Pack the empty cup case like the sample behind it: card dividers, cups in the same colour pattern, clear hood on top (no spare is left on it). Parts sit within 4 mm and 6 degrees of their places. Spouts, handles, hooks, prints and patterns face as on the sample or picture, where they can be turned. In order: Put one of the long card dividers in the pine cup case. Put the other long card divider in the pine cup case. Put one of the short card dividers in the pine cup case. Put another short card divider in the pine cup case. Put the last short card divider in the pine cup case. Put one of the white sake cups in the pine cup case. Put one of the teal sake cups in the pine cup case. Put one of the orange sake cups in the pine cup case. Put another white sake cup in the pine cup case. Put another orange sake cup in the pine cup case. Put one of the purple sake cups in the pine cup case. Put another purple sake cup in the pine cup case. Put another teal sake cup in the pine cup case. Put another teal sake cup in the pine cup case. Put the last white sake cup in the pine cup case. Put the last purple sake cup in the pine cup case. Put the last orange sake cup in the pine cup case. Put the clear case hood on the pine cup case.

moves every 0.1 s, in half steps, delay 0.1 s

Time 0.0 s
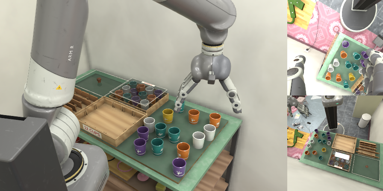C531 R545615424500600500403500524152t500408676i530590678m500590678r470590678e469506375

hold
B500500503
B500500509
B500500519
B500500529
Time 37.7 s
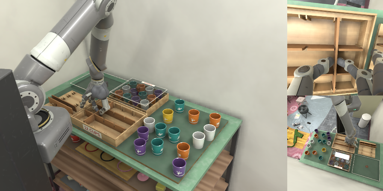C531 R433692532490599507422488561007t500484675i530600675m500515678r470600675e461542475

Ri500515490r500515490
Ri500516489m500501500r500516489
R500498500t500499501i500510492r500510492
R500486500
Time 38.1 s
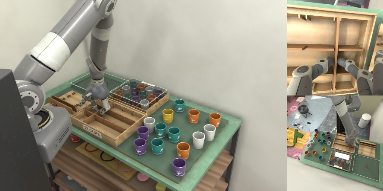C531 R433692533490599507422488561010t500482675i530614666m500516678r470614666e461542475

R496472500500502500500i500505496r500505496
R484456505502514500500i500506495r500506495
R467446512504526502500
R449464516504540504500i500512490r500512490e458466501
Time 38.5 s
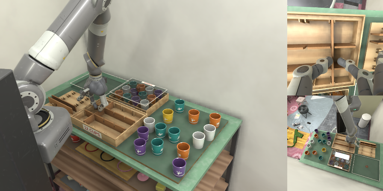C531 R430683534490599510429486569011t500482676i530615665m500516678r470615666e456535471

R434486521506552504500e438472527
R430496525506556504500e417470540
R436498521506552504500i500504496r500504496
R444500518506544502500i500501499r500501499
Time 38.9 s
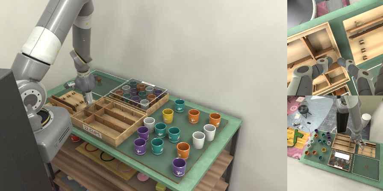C531 R415681539493598518462481591011t500482676i530624657m500516678r470624657e440529478

R450500518506540500500i500501499r500501499e412482527
R448500518506540500500e416488524
R449500516508542501500e410488519
R449500514506540500500
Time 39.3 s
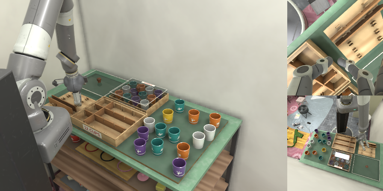C531 R405681543498597523488477597011t500482676i530623658m500516678r470623658e425526483

R449498516506540500500e407494515
R450498518506540498500e415498512
R448500518506542498500e423504508
R440502522508548499500e419510510
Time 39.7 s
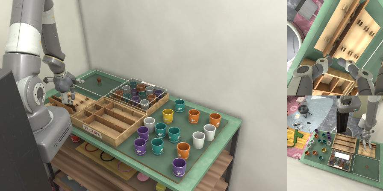C531 R393681547507596527522472594011t500482676i530623658m500516678r470623658e402526487

R430502527508556497500
R428504527508556497500
R444508518506542496500
R467508510504526496500
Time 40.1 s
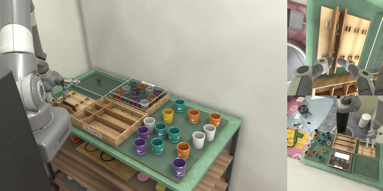C531 R379682552519594527555467577011t500482676i530623658m500516678r470623658e386530490

R486504505
R496500502500502500500
R502500500
hold
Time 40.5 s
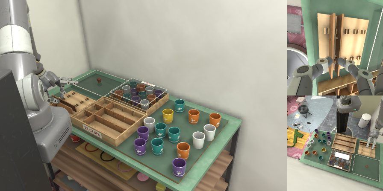C531 R377682553522594527559466573011t500482676i530623658m500516678r470623658e384531491

hold
R500502500
R500516500
R500530500
R500532500
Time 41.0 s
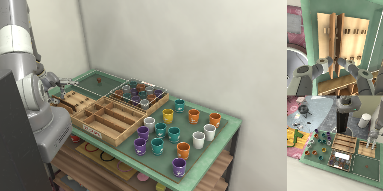C531 R377685553522594527558466574011t500482676i530623658m500516678r470623658e383534493

R500524498
R502512498
hold
R500500500
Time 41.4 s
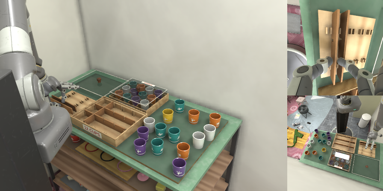C531 R377689553522594527558466574011t500482676i530623658m500516678r470623658e381536494

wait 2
R496502496
R494502494
R496504496
R498506498
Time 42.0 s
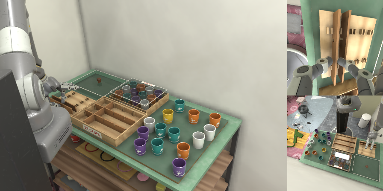C531 R376690552522594527558466574011t500482676i530623658m500516678r470623658e380536494

R500506500
R500504500
hold
hold
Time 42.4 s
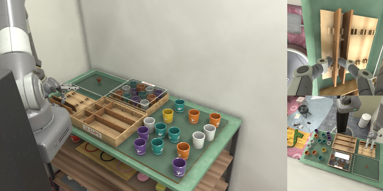C531 R376691552522594527558466574012t500482676i530623658m500517678r470623658e379537495

hold
Rt500506500i500501499m500495500r500501499
hold
Rt500506500m500495500
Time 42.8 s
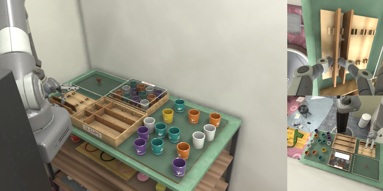C531 R376691552522594527558466574005t500485676i530623659m500514678r470623659e379537495

Rt500506500i500502498m500495500r500502498
R500494500t500504498i500502498m500494497r500502498
R500482500t500511494i500499501m500482491r500499501
R504460498500498500500t500518490i500495504m500471484r500495504
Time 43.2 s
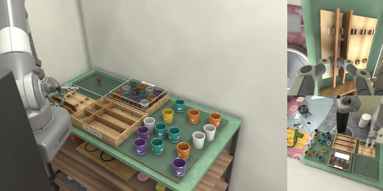C531 R376689552522594527558466573001t500488676i530622660m500512678r470622660e380535494

R510438495500494502500t500521489i500492506m500469482r500492506
R531438488498482502500i500491507m500469483r500491507
R564462477494462504500i500492506r500492506
R582484472492452503500i500492505r500492505
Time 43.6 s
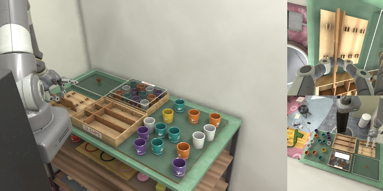C531 R384678549516595528546468583000t500489675i530613667m500511677r470613667e391525486

R582496472494454504500i500494504r500494504
R574500472494456504500i500495503r500495503e571486483
R568500473494458502500i500494504r500494504e575492486
R562500479494464500500e579496488
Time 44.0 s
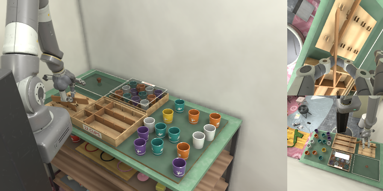C531 R398677543505596527519472594000t500489675i530606671m500511677r470606671e403522483

R556502480494468500500e583502488
R552502482494468502500i500499500r500499500e590506483
R554500482494468502500e592508477
R556500480496466500500
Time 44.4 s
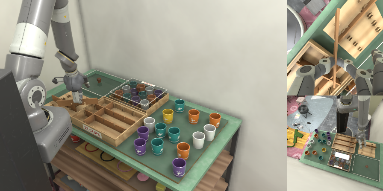C531 R411677539499597524494476597000t500489675i530601674m500511677r470601674e421522479

R558500480496464500500i500498501r500498501e588514471
R558500480494466500500i500496502r500496502e583516468
R562500479494464498500e577516464
R566500477494460498500e579520460
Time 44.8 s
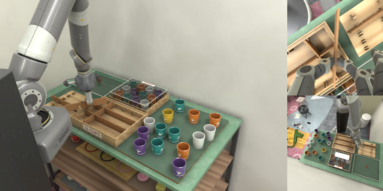C531 R425677534493598519465480592000t500489675i530599675m500511677r470599675e444525470

R568500475494456498500e580524456
R576504474494452498500i500498501r500498501
R586510470494446496500
R580514472494450496500
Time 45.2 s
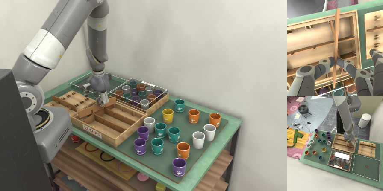C531 R442678527490599511433485573000t500489675i530597676m500511677r470597676e461532460

R552516482496468496500
R525514492498484498500
R506508496498494498500
hold
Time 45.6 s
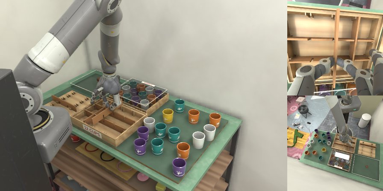C531 R450681525490599508422487562000t500489675i530597676m500511677r470597676e467536457

R500498500
hold
R500502500502500498500
R500504498506500494500
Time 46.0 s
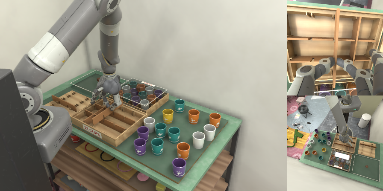C531 R450681525491599508422488562000t500489675i530597676m500511677r470597676e466535458

R498506498509500493500
R496510500
R500512500
R500512498
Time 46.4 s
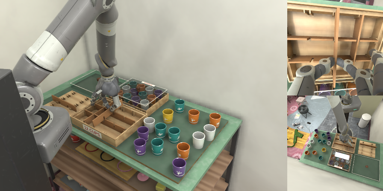C531 R450683525494599512422488561000t500489675i530597676m500511677r470597676e464534460

R498514496
R498516498
R498518500500500502500
R500522500496500504500
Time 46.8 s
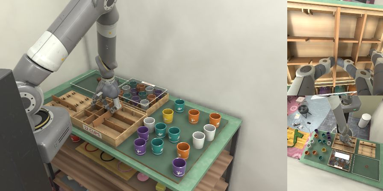C531 R450686524493599511422488561000t500489675i530597676m500511677r470597676e464536462

R504526502494500504500
R502526502496500504500
R500522502498500504500
R500510500498500502500
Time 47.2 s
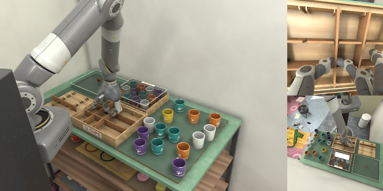C531 R450691525491599508422488561000t500489675i530597676m500511677r470597676e467540464

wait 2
Rt500515493m500475487
Rt500506498m500490496
Rt500499500m500501500
Rt500498500m500502500
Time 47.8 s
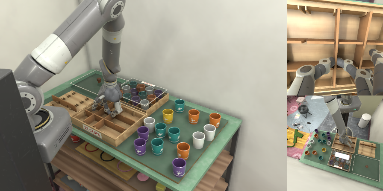C531 R450691525490599507422488562000t500488675i530597676m500512677r470597676e468541464

Rt500497500m500502500
Rt500497500m500502500
Rt500497500
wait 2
R500488500
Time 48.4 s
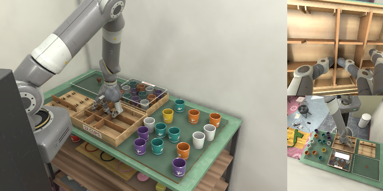C531 R450691525490599507422488562007t500484675i530597676m500515678r470597676e468541464

R498474502
R485462507500508500500t500499500i500510494r500510494
R469456516500520500500t500498500i500516490m500501500r500516490
R442470530500536500500i500520487r500520487
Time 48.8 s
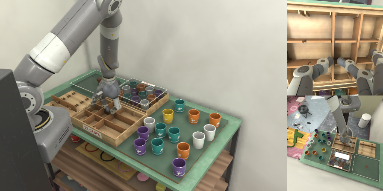C531 R447684526491599508427488567009t500483675i530604672m500515678r470604672e464536462

R417490542500550500500i500516489r500516489e432476555
R406500545500556500500i500512491r500512491
R408498545500556500500t500499500i500508494r500508494
R410498543500556500500i500505496r500505496
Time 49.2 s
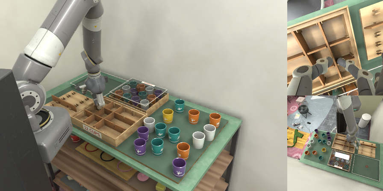C531 R427682536495599511460488591011t500482675i530622659m500516678r470622659e446531476

R412500545500556500500i500503498r500503498
R410500545500556500500
R408498545500556500500
R404498547500558500500e407506541
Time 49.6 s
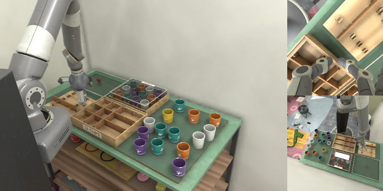C531 R407682546500599512503488599011t500481675i530624658m500516678r470624658e425530488

R402500549502560500500e407512537
R398502552502564498500e403520535
R394504552500564500500e403528535
R415506542500550500500e424526526
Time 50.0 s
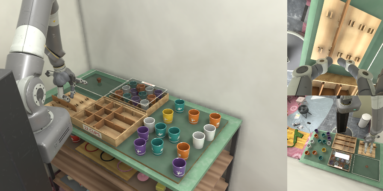C531 R385683558506599510549488586011t500481675i530624657m500516678r470624657e404535496

R450508524502530500500
R481506511502514500500
hold
hold
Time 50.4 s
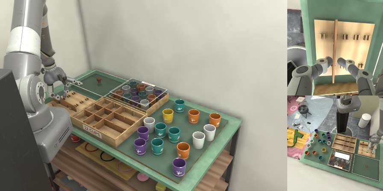C531 R378684561508599509562488578011t500481675i530624657m500516678r470624657e397538499

R500516500
R500530500
R500534500
R500526500
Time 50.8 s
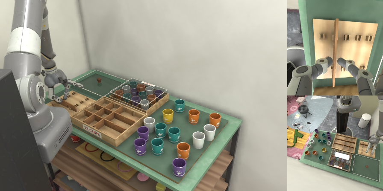C531 R378689561507599509561488578011t500481675i530624657m500516678r470624657e396541501

R500514498
hold
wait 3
Rt500504500m500496500
hold
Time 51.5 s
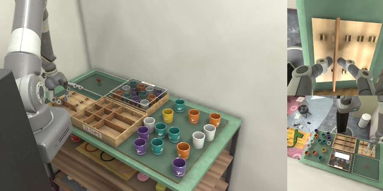C531 R378691561507599510561488578011t500481675i530624657m500516678r470624657e396542502

Rm500496500
Rt500504500m500495500
Rt500504500
Rt500499500m500499500
Rt500507497i500498502m500488494r500498502
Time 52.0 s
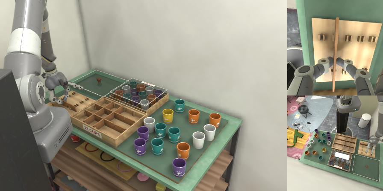C531 R378691561507599510561488578002t500486676i530624657m500512679r470624657e396542502

Rt500514493i500494505m500476487r500494505
Rt500520490i500493506m500469482r500493506
Ri500492506r500492506
R500492500t500519491i500492506m500471484r500492506
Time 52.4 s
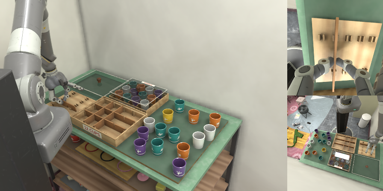C531 R378691561507599510561488578000t500487675i530619662m500509677r470619662e396542502

R500480500i500492506r500492506
R506462496500504500500i500492505r500492505
R517444489500508500500i500492505r500492505
R538448477500520500500i500492505r500492505
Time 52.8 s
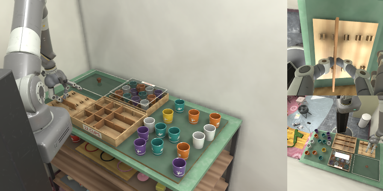C531 R379685561508599510563488577000t500487675i530609669m500509677r470609669e397536497

R563470463500534500500i500492505r500492505
R580490454500544500500
R588498449498546500500
R588500447498548500500e530480480
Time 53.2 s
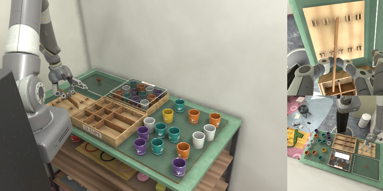C531 R394679552510599508581487557000t500487675i530601674m500509677r470601674e401529491

R588500447500548500500
R588500449500548500500
R588500447498548500500
R590500447498548500500
